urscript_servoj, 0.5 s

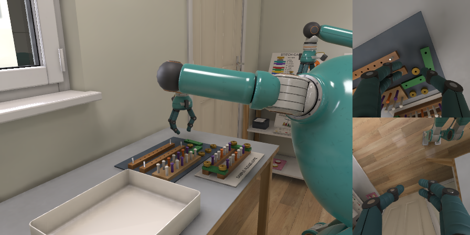R joints 131 113 -72 127 120 -104 -43, 347 -348 246, 0 0 -100, 0 100 0, 30, tips 0 -24 145, 12 23 147, -12 23 147. L joints 115 71 -82 95 -82 84 -51, 556 234 83, -1 1 -100, -18 -98 -1, 39, tips 0 29 146, 12 -27 147, -12 -27 147. Torso joints 358. Base. Camera -333 922 445, 78 -57 -27, -60 -80 -2
servoj([2.2789, 1.9654, -1.2629, 2.2153, 2.0884, -1.8121, -0.7444]) # right
rq_move(195) # right
set_thumb([0.000, -0.024, 0.145]) # right
set_index([0.012, 0.023, 0.147]) # right
set_middle([-0.012, 0.023, 0.147]) # right
servoj([2.0028, 1.2306, -1.4366, 1.6505, -1.4242, 1.4745, -0.8928]) # left
rq_move(177) # left
set_thumb([0.000, 0.029, 0.146]) # left
set_index([0.012, -0.027, 0.147]) # left
set_middle([-0.012, -0.027, 0.147]) # left
set_torso([0.358])
set_base([0.000, 0.000, 0.0000])

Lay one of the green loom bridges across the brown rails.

servoj([2.2769, 1.9667, -1.2649, 2.2164, 2.0873, -1.8091, -0.7461]) # right
set_index([0.012, 0.023, 0.146]) # right
set_middle([-0.012, 0.023, 0.146]) # right
servoj([2.0123, 1.1080, -1.4561, 1.6219, -1.4472, 1.4456, -0.4652]) # left
